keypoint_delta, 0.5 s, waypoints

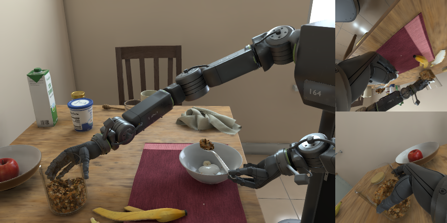R -270 455 653, -15 34 -93, -99 -1 15, 81, tips 12 -14 102, 17 88 104, 3 87 105, -11 85 102, -23 78 91. L 152 449 632, -99 -8 13, 4 -95 -30, 0, tips 13 -34 104, 20 -41 105, 5 -44 105, -9 -36 47, -18 -35 43. Camera 539, -1 40 92, 100 2 0

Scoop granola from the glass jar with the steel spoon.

R500499500494499502507499500t503525504i500482503m501488500r500496501l500501500 L500500500501499500501499500t509461472i494520489m498518488r500500500l500500500
